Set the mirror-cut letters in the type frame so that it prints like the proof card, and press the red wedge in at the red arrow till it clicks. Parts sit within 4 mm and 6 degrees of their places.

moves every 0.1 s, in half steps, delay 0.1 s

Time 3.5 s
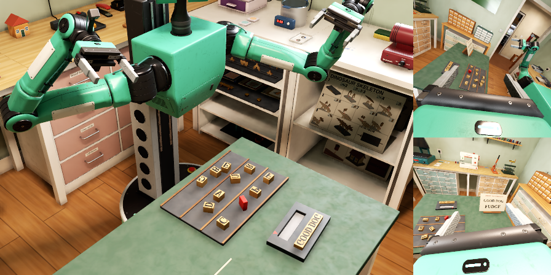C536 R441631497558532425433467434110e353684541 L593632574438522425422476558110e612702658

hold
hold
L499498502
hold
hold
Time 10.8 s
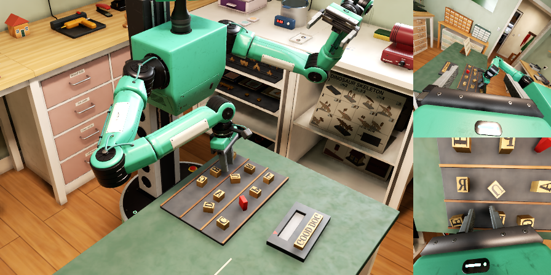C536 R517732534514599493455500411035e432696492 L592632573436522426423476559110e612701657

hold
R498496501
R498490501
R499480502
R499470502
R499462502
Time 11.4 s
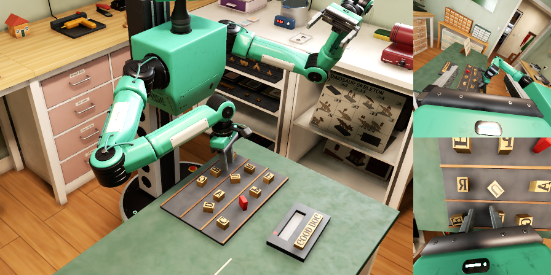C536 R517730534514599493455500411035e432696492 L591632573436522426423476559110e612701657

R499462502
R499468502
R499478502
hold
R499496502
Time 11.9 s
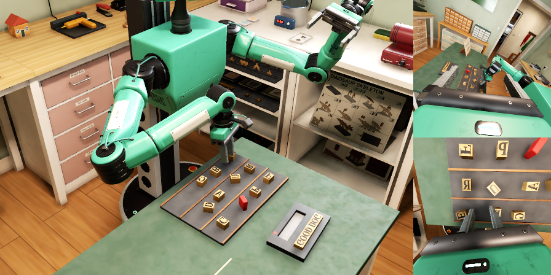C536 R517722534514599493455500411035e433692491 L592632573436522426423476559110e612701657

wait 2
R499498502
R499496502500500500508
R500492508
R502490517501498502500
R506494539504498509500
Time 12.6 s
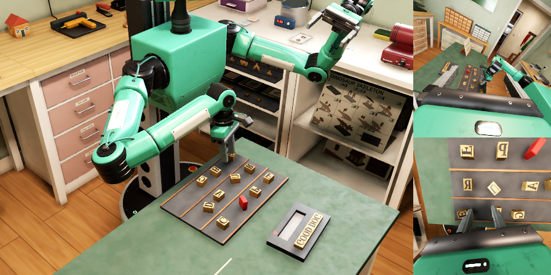C536 R517721535514599493455500411043e434692491 L591632573436522426423476559110e612701657

R512502557507498514500e565486499
R513508568508498515500e570472502
R511508565507496514500e565468503
R508506548505498512500e549478503
R503504528e528486503
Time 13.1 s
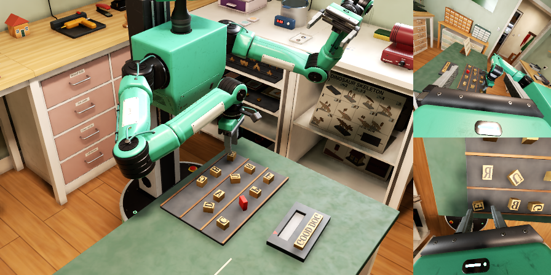C536 R520722549502600499457499410043e449687491 L592632573436522426423476559110e612701657

Re508490502
R499498504
R499498502500498500500
hold
hold
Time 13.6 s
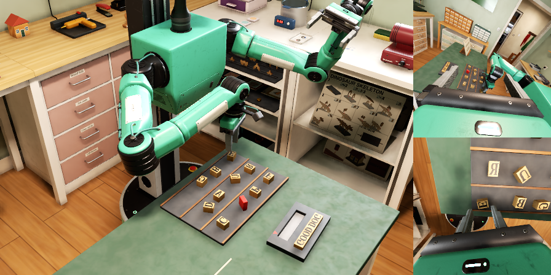C536 R520723551500600500458500409043e452685491 L591632573436522426423476559110e612701657

hold
R498498501
hold
R498500501
R498510499
R498520499
R498528499
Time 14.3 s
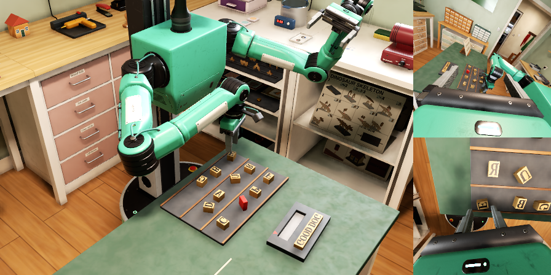C536 R520724551500600500458500409043e452685491 L592632573436522426423476559110e612701657

R498532499
R498530499
R498524501
R498514501
R499506502
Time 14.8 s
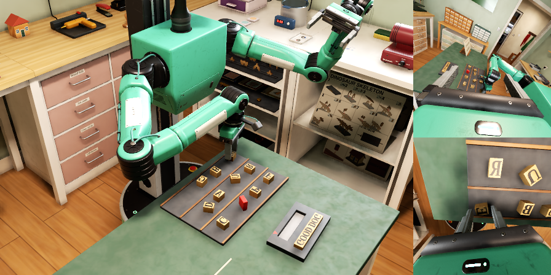C536 R520732551500600500458500409043e451689491 L592632573436522426423476559110e612701657

R499502502
hold
hold
R499498502500500500476
hold
hold
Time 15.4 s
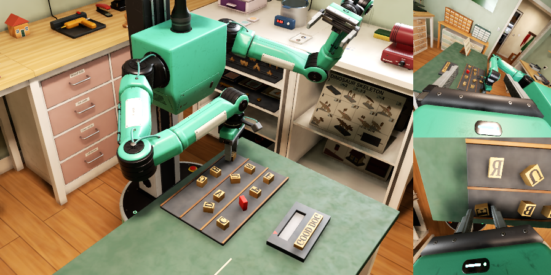C536 R520733551500600500458500409042e451690491 L592632573436522426423476559110e612701657

hold
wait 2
R498490501
R498478501
R500456500
R503442497500496500500
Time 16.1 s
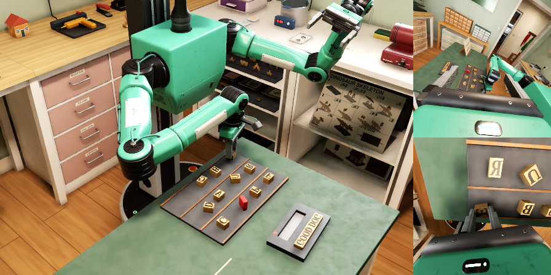C536 R520731551500600500458500409029e451689491 L592632573436522426423476559110e612701657

R513448483500488500500
R524466463500478500500
R544486435502462501500
R558496414500450500500
R568500402500442500500
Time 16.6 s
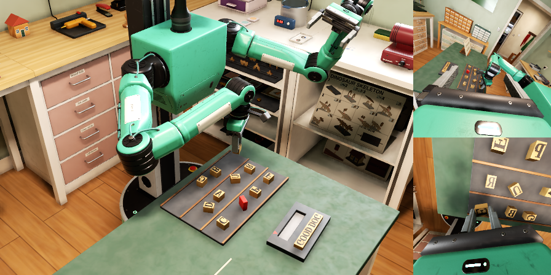C536 R526720543500600500473500404029e452685491 L592632573436522426423476559110e612701657

R571500399498440499500
R571500397499438498500
R571500397499438498500
R572502395499438498500e544488508
R571502399498438499500
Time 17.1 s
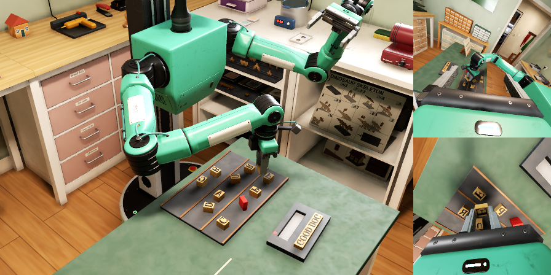C536 R542720519500600501522501402029e457685492 L592632573436522426423476559110e612701657

R571500399498438499500
R570502401499440498500
R561506411499446498500
R552508421499452498500
R534506449498468499500
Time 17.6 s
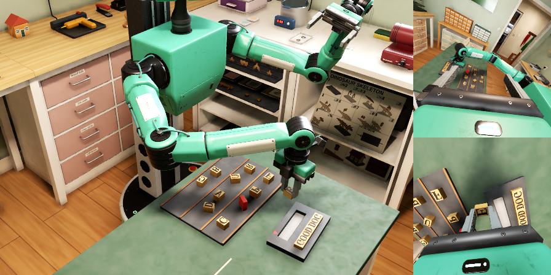C536 R562721490500600501573501431029e471682496 L592632573436522426423476559110e612701657

R519502474498484499500
hold
R501498498498498499500
hold
R499498502
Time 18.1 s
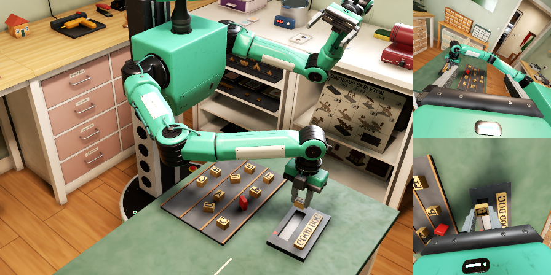C536 R568722482500600500582500443029e477682498 L592632573436522426423476559110e612701657

hold
hold
hold
R500504500498500499500
R501512498
R501516498498500499500
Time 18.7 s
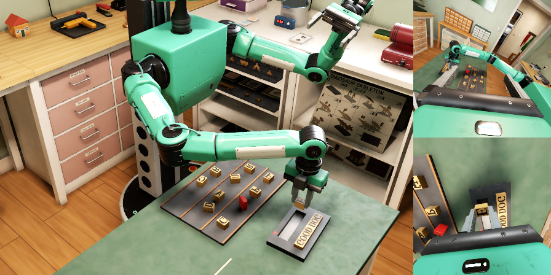C536 R568723482500600500583500444029e477682498 L592632573436522426423476559110e612701657

R498518499
R498518501
R498520501
R498518501
R498516501
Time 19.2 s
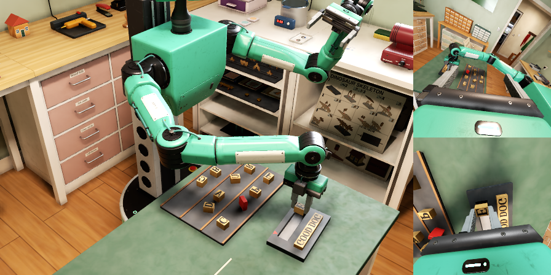C536 R568728481500600499583500444029e477684498 L592632573436522426423476559110e612701657

R499512502
R501512504
R501510504
R501506504
R499502504
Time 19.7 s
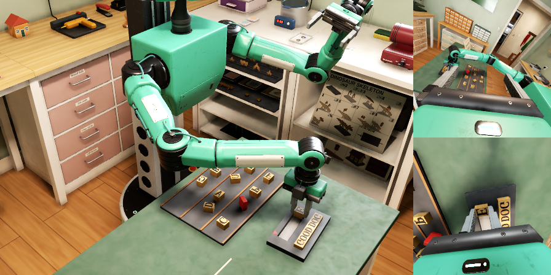C536 R568732482500600499583499444029e477686498 L592632573436522426423476559110e612701657

hold
hold
R499498504500500500514
hold
hold
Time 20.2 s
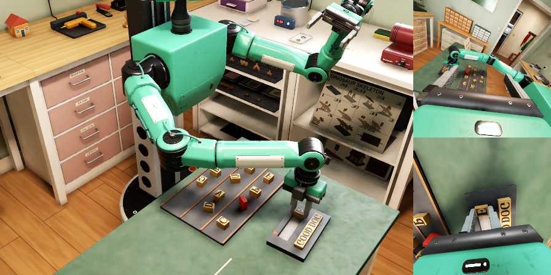C536 R568732482500600499583499444029e477686498 L592632573436522426423476559110e612701657

hold
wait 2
R498488499
R498474501
R493450504501504498500
R481436509503512497500
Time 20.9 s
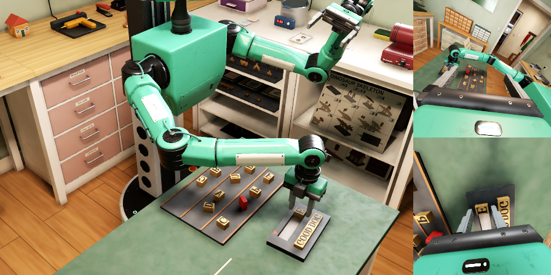C536 R568729482500600499582499443043e477685498 L592632573436522426423476559110e612701657

R453442520505528495500
R424462535508544492500
R399482545509558488500
R385492552512568487500
R380498555510572484500
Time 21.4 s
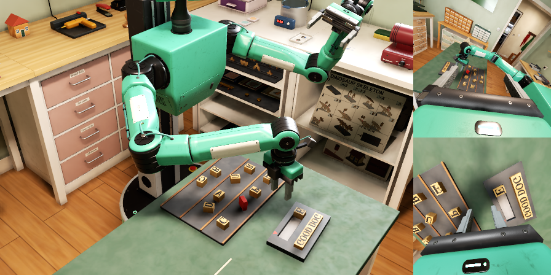C536 R551719490508600503557498418043e459684492 L592632573436522426423476559110e612701657

R379498556509572482500
R379498556507572481500
R379498556505572483500
R379502556503572482500
R381506557499572481500
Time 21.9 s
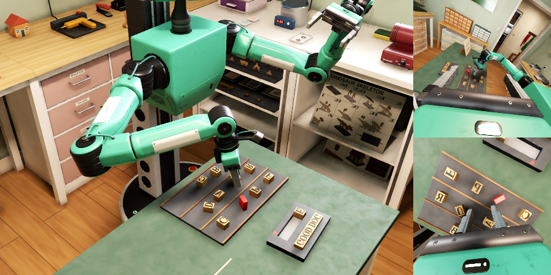C536 R520719505526596497495498400043e420687492 L591632573436522426423476559110e612701657

R393510552498564485500
R409510544497554489500
R440508529498536493500
R467504516499520496500
R488502507
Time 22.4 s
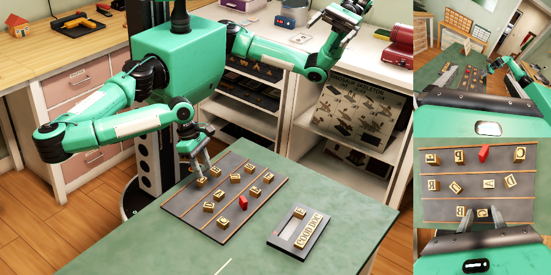C536 R497722516533593481450500413043e391684502 L591632573436522426423476559110e612701657

hold
hold
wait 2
R501508504500502500500
R500520506500506500500
R500530508
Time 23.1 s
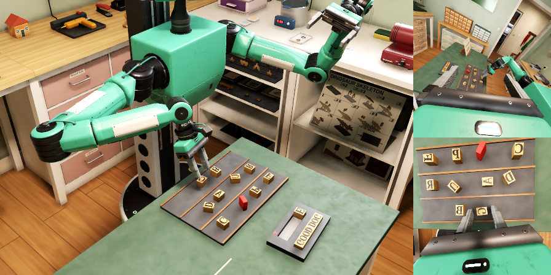C536 R496723516532593481448500414043e390684503 L591632573436522426423476559110e612701656

R500534506
R499530504500502500500
R499524504
R499514502
R499508502
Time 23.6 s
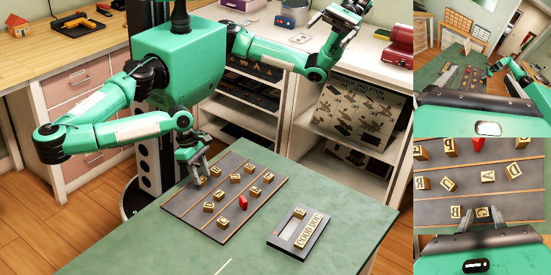C536 R496731517532593480446500416043e390685503 L591632573436522426423476559110e612701657

hold
hold
R499498502498500499476
hold
hold
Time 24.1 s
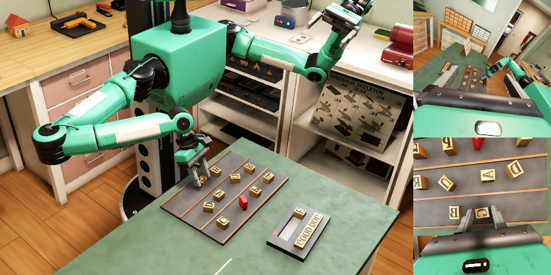C536 R497732517532593480446500416040e390685503 L591632573436522426423476559110e612701657

hold
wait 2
R499488504
R499476504
R501456502
R504442499500502500500e517488490
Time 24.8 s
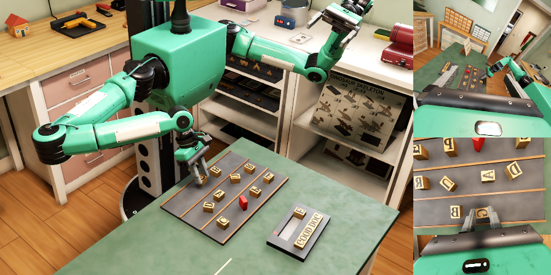C536 R496731517532593479446500416029e390685503 L591632573436522426423476559110e612701657

R519448491500512500500e538492481
R539466479500526500500e568500469
R566486464499544502500e605512456
R588494451499558502500
R599498446500566500500
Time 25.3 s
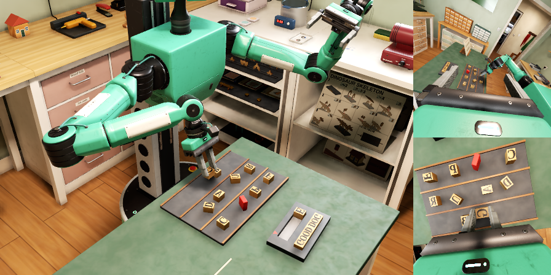C536 R504720512527593474431500427029e403685497 L591632573436522426423476559110e612702656

R602500445498570499500
R602500443496570499500
R602500443498570499500e640500494
R602500443498570499500e636476503
R603500441498570499500e632454511
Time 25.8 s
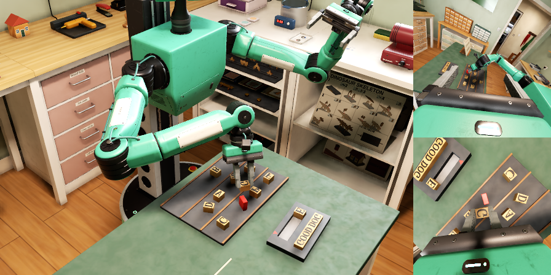C536 R531720496507593464402500480029e440688490 L592632573436522426423476559110e612701657

R603504441496570499500e631444521 Le501502498
R601506442496570499500e634462532
R591508448498562499500e624482540
R576514456498552499500e613504543
R550514470498536499500e574510534
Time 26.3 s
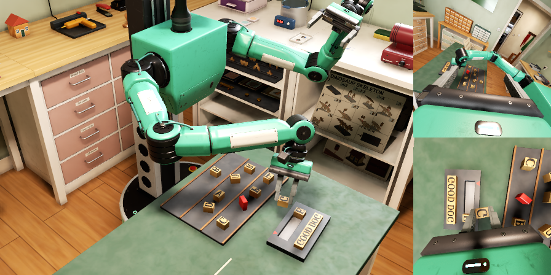C536 R557721481484593467409499541029e473677496 L592631573436522426423476559110e612701657

R525506484499518498500
R506502493499506498500
hold
hold
hold
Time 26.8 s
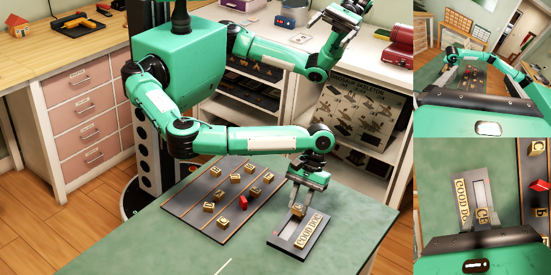C536 R564723476479593469417500556029e484678501 L591632573436522426423476559110e612701657

hold
hold
R498506501
R499516502
R499522502
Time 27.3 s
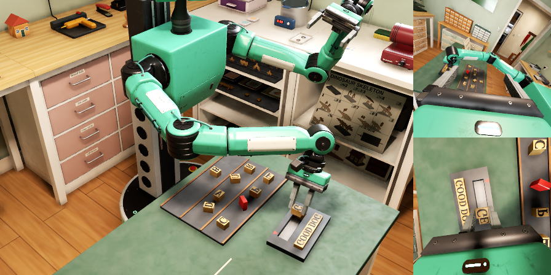C536 R565724476479593469417500556029e484678501 L592632573436522426423476559110e612701657

R499522502498500499500
R498518501
R498514501
R499512502
R501512502
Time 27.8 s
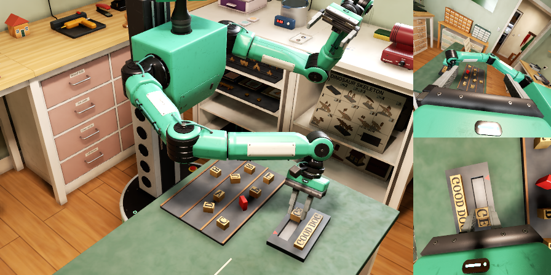C536 R565730476479593468417500556029e483681501 L592632573436522426423476559110e612701657

R501510504
R501506504
hold
hold
R499498502500500500514
hold
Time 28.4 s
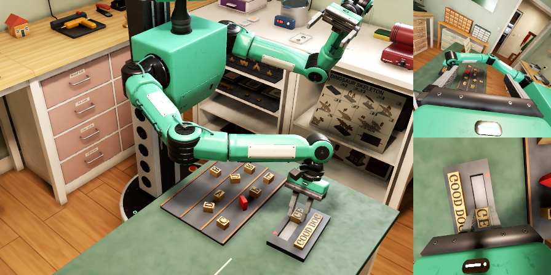C536 R565732477479593469417500556029e484682501 L592632573436522426423476559110e612701657

hold
hold
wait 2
R498488501
R496476501
R491454504
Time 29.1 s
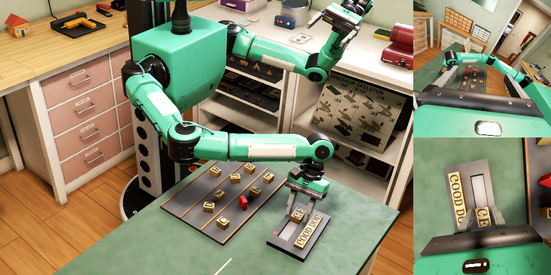C536 R565731477479593469417500556043e484682501 L592632573436522426423476559110e612701657

R478440504500496500500
R450444507500490500500e454460479
R418464511500486500500e418464467
R392482516500482500500e392484463
R377496519500478500500e379500465
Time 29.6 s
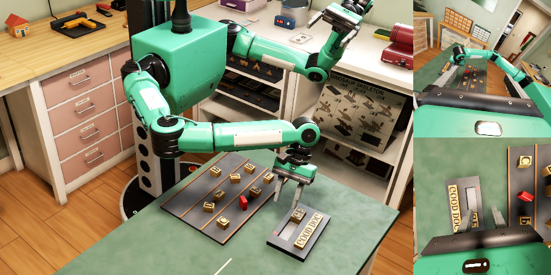C536 R553720479482592467413501550043e473674496 L592632573436522426423476559110e612701657

R371496519500476500500
R368498520501476502500
R368502520501476502500
R373506519499476502500
R383510518499480502500
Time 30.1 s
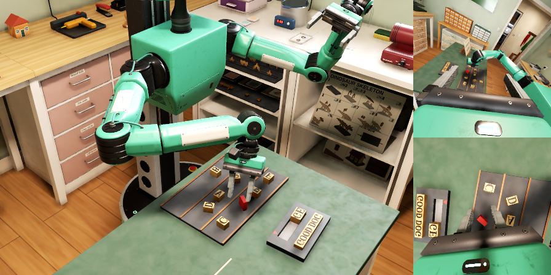C536 R519720484489592463404501529043e438675490 L592632573436522426423476559110e612701657

R400510517501484502500
R435508511502488501500
R465504507
R487502503499498502500
R495500503
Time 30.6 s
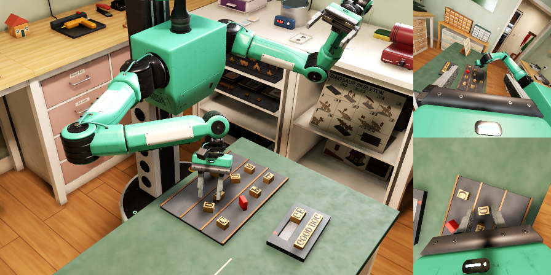C536 R501722487493592462402501518043e414677494 L591632573436522426423476559110e612701657

hold
hold
hold
hold
R500506500500502500500e502512499
R500518500e502516499
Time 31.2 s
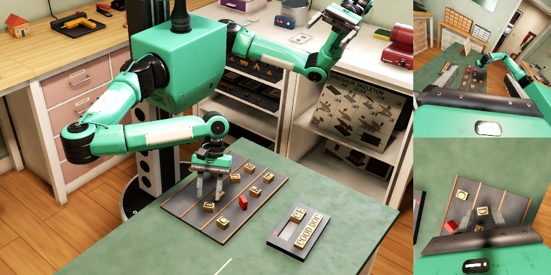C536 R501722487493592461402500518043e414677494 L591632573436522426423476559110e612701657

R500526500500504500500e507516498
R499528502
R499528504
R499522502
R499512502
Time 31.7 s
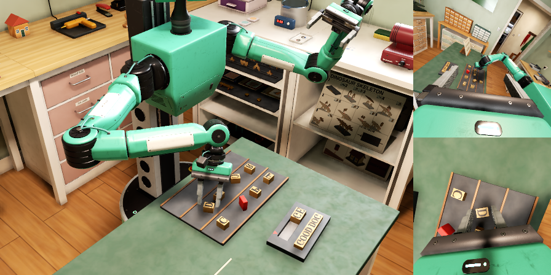C536 R501729487492592462402500520043e414681493 L591632573436522426423476559110e612701657

R499506502
hold
hold
R499498502500500500476
hold
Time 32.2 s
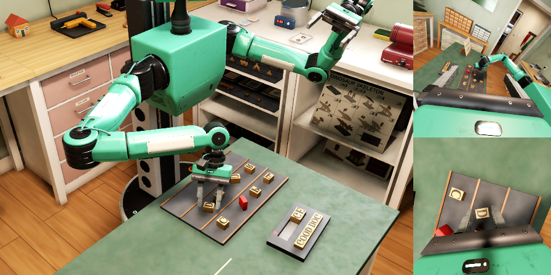C536 R501731487492592462402500520043e414681493 L591632573436522426423476559110e612701657

hold
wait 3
R499488502
R499476502
R499456502
R504442501
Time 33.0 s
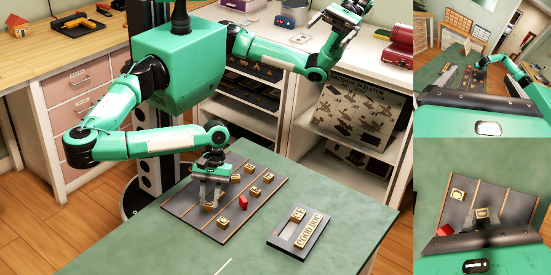C536 R501729487492592462402500520029e414681493 L591632573436522426423476559110e612701657

R519448499500504500500
R541466494500508500500
R568484485500512500500e582490487
R593494479500516500500e607490487
R606498477498520499500e616490492
